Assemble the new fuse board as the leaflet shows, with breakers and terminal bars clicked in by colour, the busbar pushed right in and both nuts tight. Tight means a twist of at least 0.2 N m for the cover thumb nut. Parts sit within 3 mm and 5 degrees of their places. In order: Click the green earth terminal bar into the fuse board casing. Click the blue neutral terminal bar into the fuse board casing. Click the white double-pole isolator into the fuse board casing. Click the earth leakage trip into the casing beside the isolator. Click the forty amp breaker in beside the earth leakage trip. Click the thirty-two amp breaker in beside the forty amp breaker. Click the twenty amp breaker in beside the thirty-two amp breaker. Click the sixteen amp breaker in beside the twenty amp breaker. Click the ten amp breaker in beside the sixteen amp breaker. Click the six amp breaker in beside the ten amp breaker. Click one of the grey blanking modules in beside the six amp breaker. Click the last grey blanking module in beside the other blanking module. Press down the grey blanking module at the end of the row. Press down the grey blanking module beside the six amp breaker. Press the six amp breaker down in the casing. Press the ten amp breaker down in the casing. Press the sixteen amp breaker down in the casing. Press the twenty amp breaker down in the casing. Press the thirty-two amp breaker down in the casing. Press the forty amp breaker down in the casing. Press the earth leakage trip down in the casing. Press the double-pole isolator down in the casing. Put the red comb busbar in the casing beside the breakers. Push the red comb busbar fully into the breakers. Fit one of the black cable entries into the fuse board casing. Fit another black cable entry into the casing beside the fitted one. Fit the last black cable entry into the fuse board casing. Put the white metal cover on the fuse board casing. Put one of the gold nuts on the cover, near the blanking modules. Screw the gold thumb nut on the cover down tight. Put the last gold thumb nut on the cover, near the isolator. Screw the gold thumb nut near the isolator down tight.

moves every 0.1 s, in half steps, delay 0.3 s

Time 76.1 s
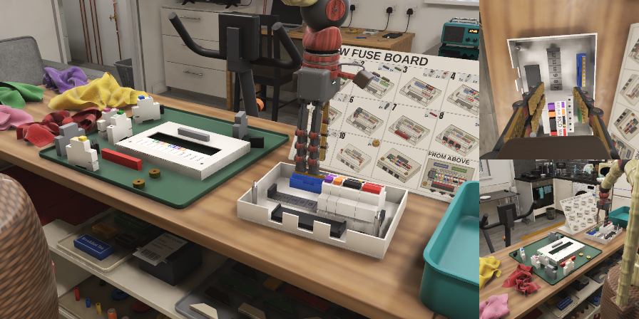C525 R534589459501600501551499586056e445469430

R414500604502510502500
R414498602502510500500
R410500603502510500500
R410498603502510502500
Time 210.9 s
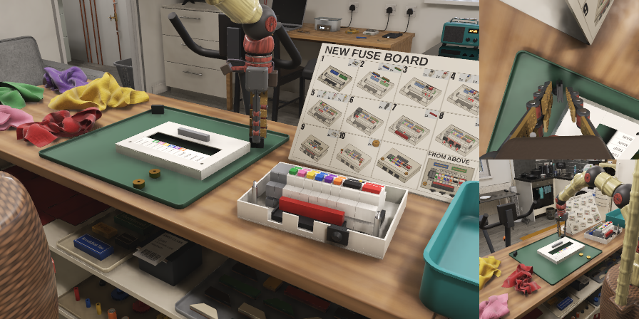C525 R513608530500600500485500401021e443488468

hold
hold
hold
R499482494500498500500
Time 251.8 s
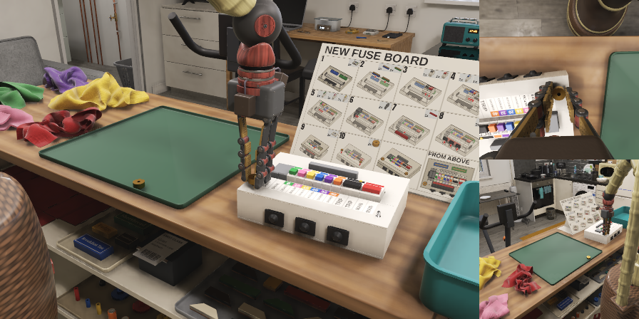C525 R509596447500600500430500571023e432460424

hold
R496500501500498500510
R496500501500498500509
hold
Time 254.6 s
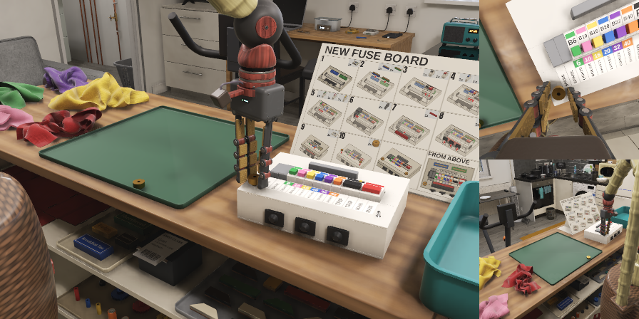C525 R509597447500600500581500442032e432460424

R498496500500374500500
R498496500500372500500
R498498500502372500500
R496498501502374500500
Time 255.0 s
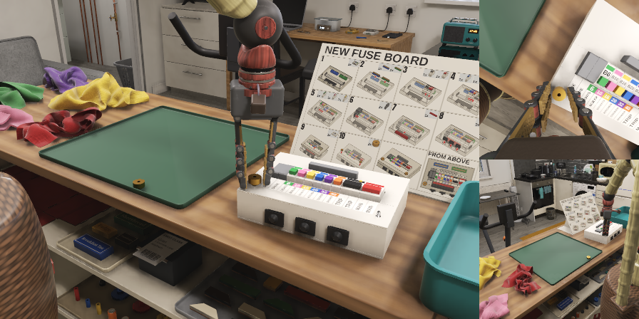C525 R509597448500600500597500526032e432460424

R496496501502374500500
R496496501500380500480
R498496500500422500500
R498496500500468500500
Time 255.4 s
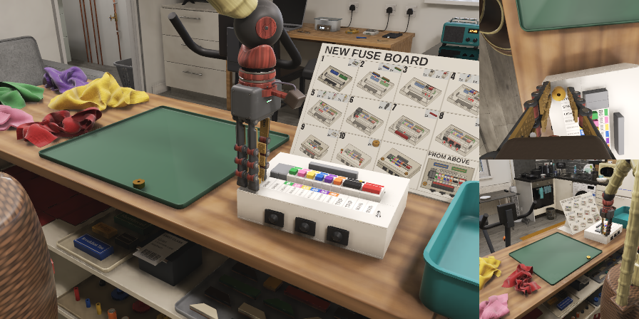C525 R509597448500600500540500591032e432460424

hold
hold
hold
hold
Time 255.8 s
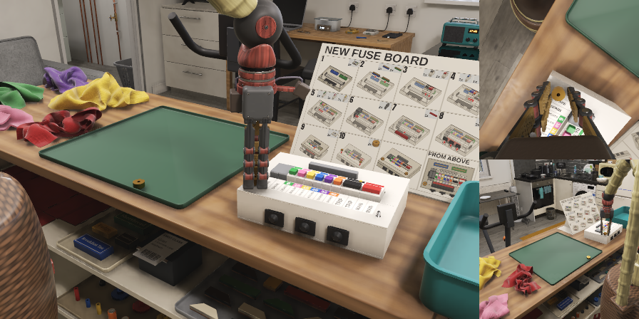C525 R509597448500600500495500600028e432460425

hold
R496496501500508500500
R496496501500550500500
R496496501500596498500
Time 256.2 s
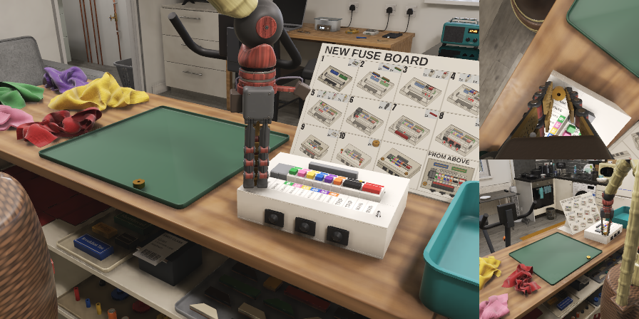C525 R509597448500600500495500600023e433460424

R498496500500622498500
R498496500498628500500
R498496500498628500500
R498496500498626500500
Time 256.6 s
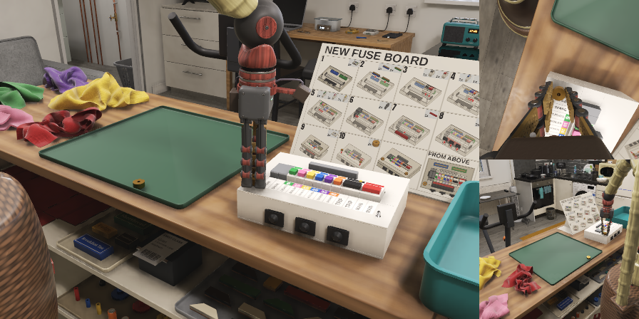C525 R509597448500600500538500593023e432460424

R498496500500626500500
R498496500500628500500
R496496499498628500500
R496496499498626500500
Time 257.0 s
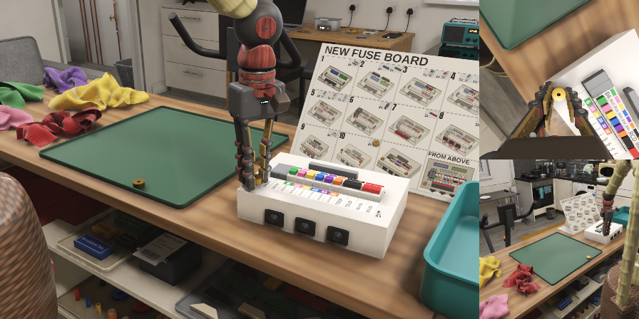C525 R509597447500600500596500529023e432460424

R496496499498626500500
R496496499500628500500
R496496499500628500500
R496496499498628500500
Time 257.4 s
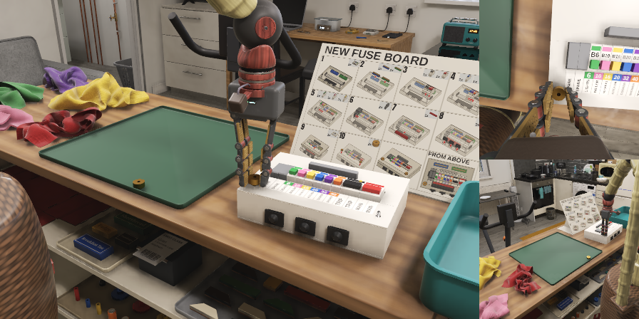C525 R509597447500600500583500444023e432460424

R496496499498626500500
R496496499498626500500
R496496499498626500500
R496496499498628500500
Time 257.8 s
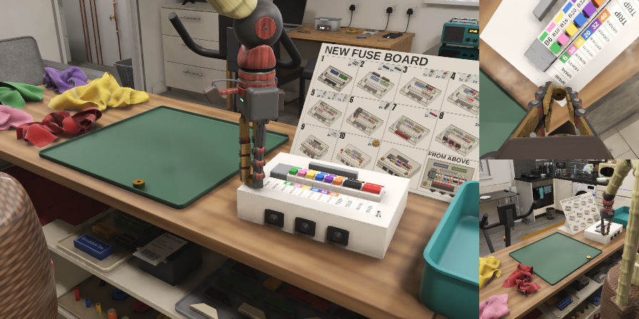C525 R509597447500600500507500400023e432460424

R496496499498628500500
R496496501498628502500
R496496501498626502500
R496496501498626502500
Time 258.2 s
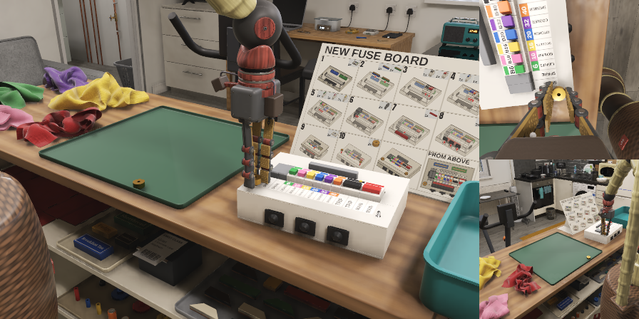C525 R509597447500600501420501440023e432460424

R496496501498626500500
R496496501498628500500
R496496501500628500500
R496496501500620500500
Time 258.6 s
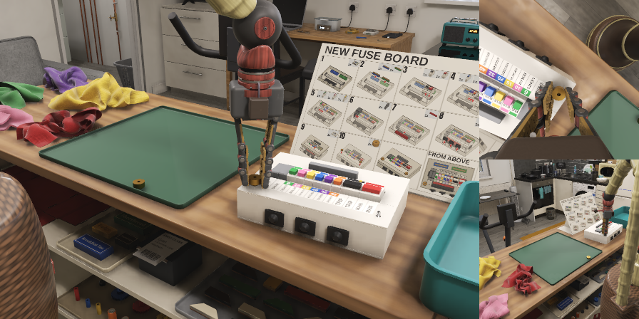C525 R509597448500600500403500524023e432460424

R496496501500578500500
R496496501500532500500
hold
hold
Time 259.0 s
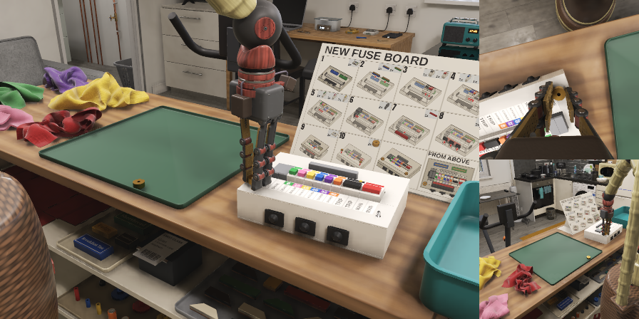C525 R509597448500600500444500583023e432460424

R496496501500500500510
R496496501500500500509
hold
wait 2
R498496500500498500500
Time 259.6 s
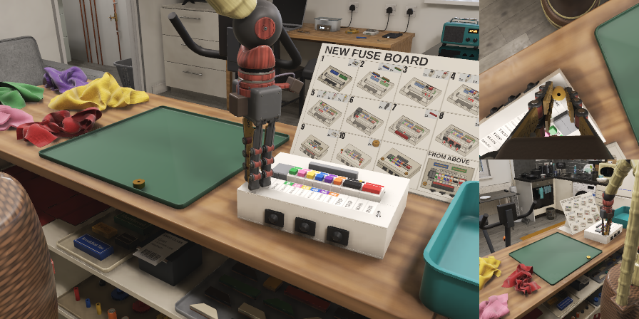C525 R509597448500600500450500587023e432460424

R498498500500490500500
R498498500500450500500
R496496499500404500500
R496496499500378500500
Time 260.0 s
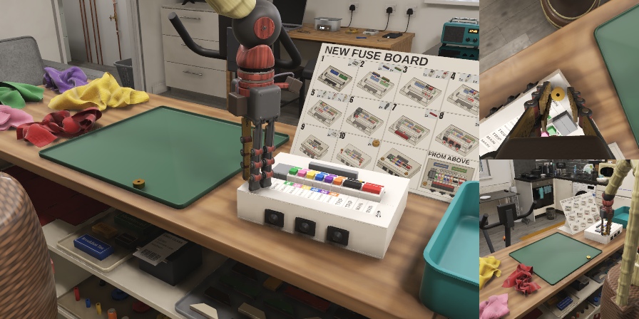C525 R509597448500600500449500586032e432460424

R497496497502374500500
R498498498502374500500
R498496498502374500500
R498496500500372500500
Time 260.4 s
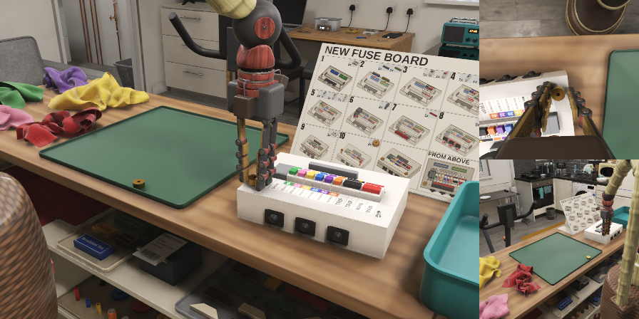C525 R509597448500600500407500537032e432460424

R498496500500372500500
R498496500500374500500
R498496500502374500500
R498496500502374500500
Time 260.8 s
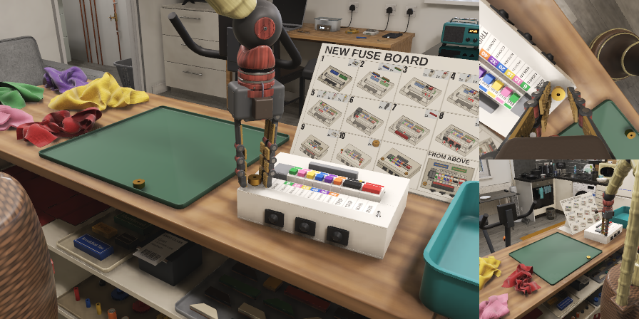C525 R509597447500600500413500451032e432460424

R498498500502372500500
R498498500500372500500
R498498500500374500500
R498496500500374500500
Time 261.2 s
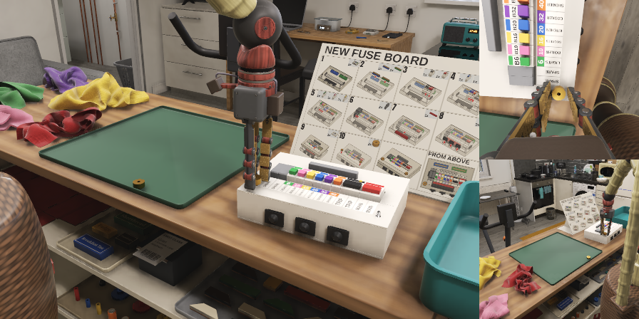C525 R509597447500600500483500401032e432460424

R500496500502374500500
R500496500502372500500
R498496500502372500500
R498496502500372498500
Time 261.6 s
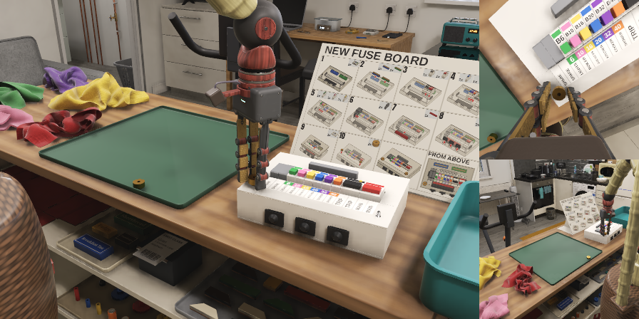C525 R509597447500600500566500425032e433460424

R498496502500374498500
R496496501500374500500
R496498501502374500500
R498498502502374500500
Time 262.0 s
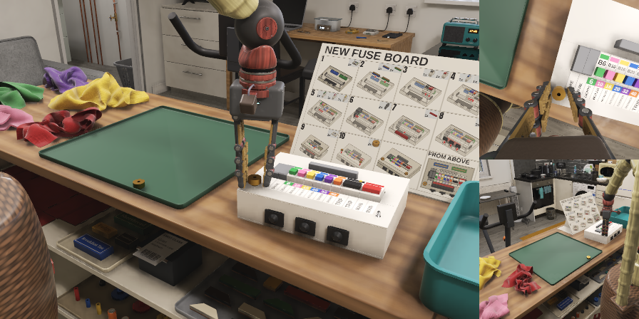C525 R509597447500600500600500505032e432460424

R498498500502374500500
R496496499500372500500
R496496499500380500480
R496496501500422500500
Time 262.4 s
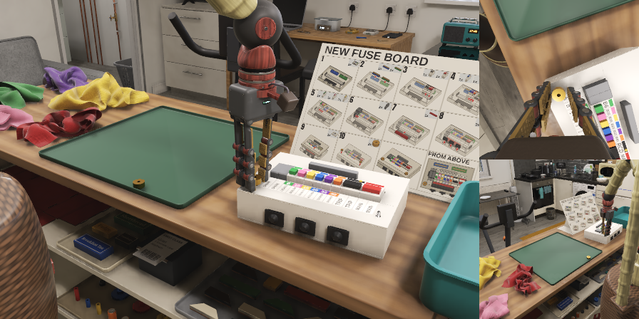C525 R509598448500600500560500580032e433460424

hold
R498496500
hold
hold
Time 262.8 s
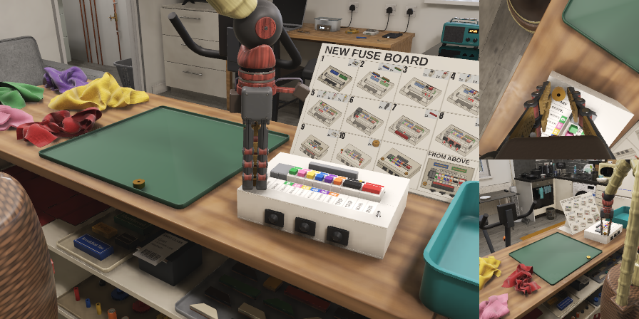C525 R509597448500600500496500600029e433460425

hold
hold
R498496500500506498500
R498496500500548498500
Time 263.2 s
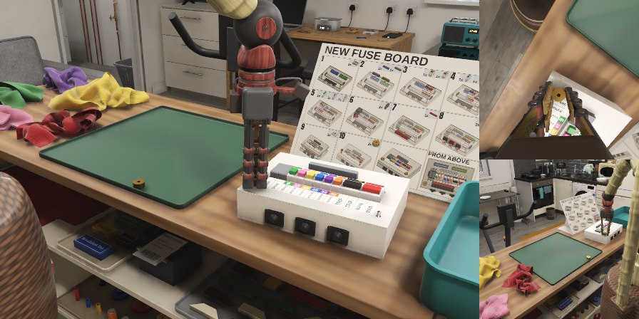C525 R509597448500600500496500600023e433460425

R500496500500594500500
R500496500500622500500
R498496500498626500500
R498496500498626500500
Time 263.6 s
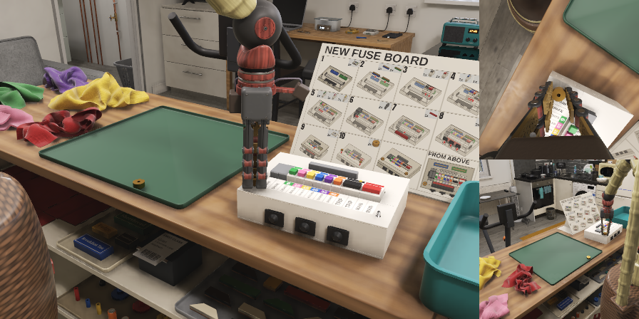C525 R509597448500600500517500598023e433460424

R498496498498626500500
R498496498498628500500
R498496498498628500500
R497496497498628500500
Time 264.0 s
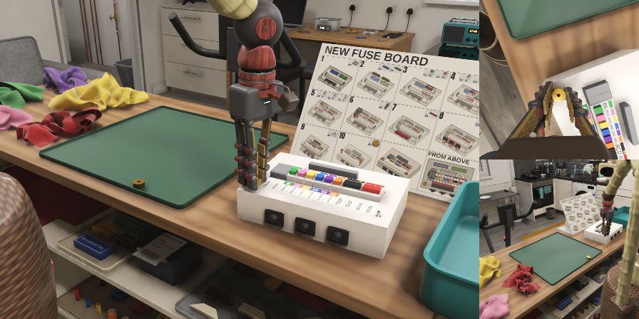C525 R509598448500600501587500549023e433460424

R497496497498626500500
R497496497498626500500
R495496497498626500500
R494496499500628500500
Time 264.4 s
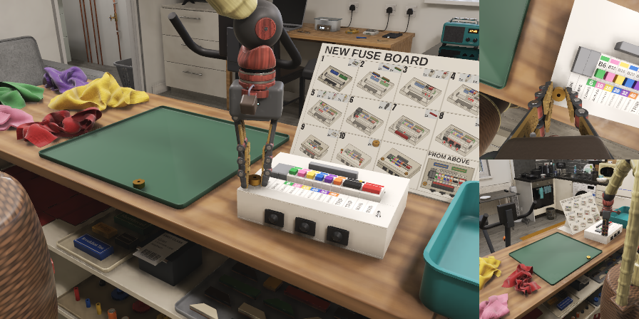C525 R509598448500600500588500453023e432460424

R494496499500628500500
R494496499498628500500
R494496499498626502500
R494496501500626502500
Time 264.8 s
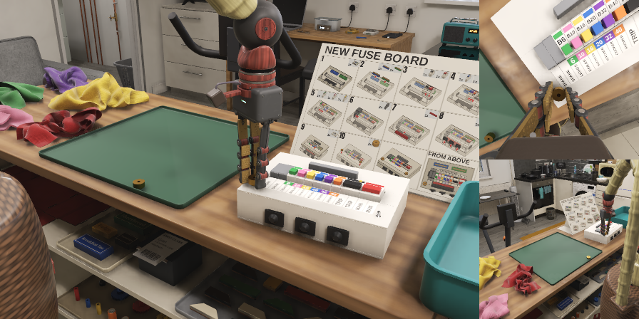C525 R509598447500600500529500404023e432460424

R494496501500628500500
R494496501498628500500
R494496501498626500500
R495496503498626500500
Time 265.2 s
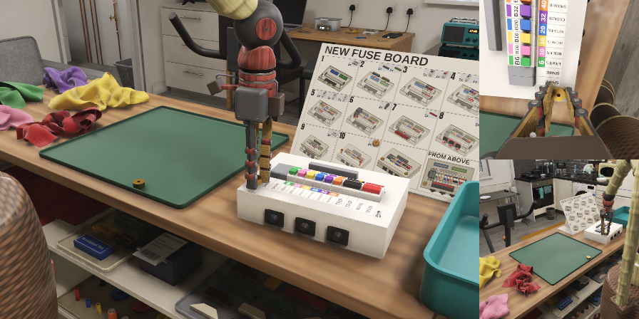C525 R509598447500600500435500424023e432460424

R495496503500628500500
R495496503500628500500
R498496502500628500500
R498496502500626500500
